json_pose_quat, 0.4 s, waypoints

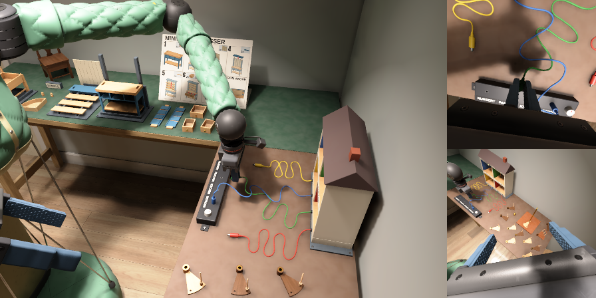R 619 -331 1249, 67 35 -65, 68 -65 34, 110. L 754 232 847, 8 4 -100, -5 -100 -5, 11. Base. Camera 873 -541 1595, -16 76 -63, 98 19 -1
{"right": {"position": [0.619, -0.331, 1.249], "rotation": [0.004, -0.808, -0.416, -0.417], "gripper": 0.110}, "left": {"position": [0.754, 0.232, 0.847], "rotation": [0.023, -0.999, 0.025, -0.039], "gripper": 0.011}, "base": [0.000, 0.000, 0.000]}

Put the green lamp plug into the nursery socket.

{"right": {"rotation": [0.003, -0.808, -0.416, -0.417]}, "left": {"position": [0.725, 0.272, 0.873], "rotation": [0.035, -0.959, -0.013, -0.281], "gripper": 0.000}}
